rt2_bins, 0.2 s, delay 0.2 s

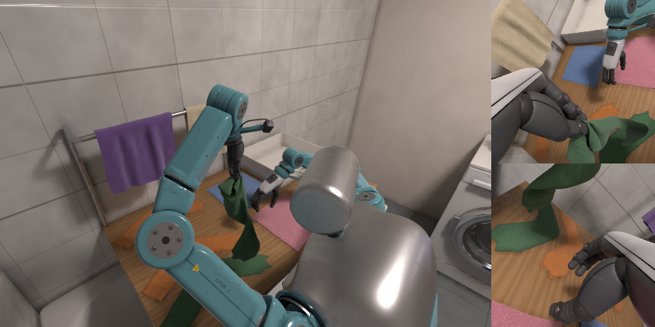R 464 -143 122, 6 16 -99, 34 92 17, 55, tips 15 12 124, 21 82 125, 4 82 125. L 421 54 398, -14 12 -98, -73 65 19, 0, tips 14 -38 125, 21 -49 125, 4 -49 125. Base. Camera 30 456 762, 57 -64 -51, -75 -66 -1

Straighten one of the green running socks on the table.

0 128 128 128 128 128 128 108 128 128 128 128 128 128 128 128 128 124 107 131 131 132 145 255 128 128 128 128 128 128 128 128 128 128 128 128
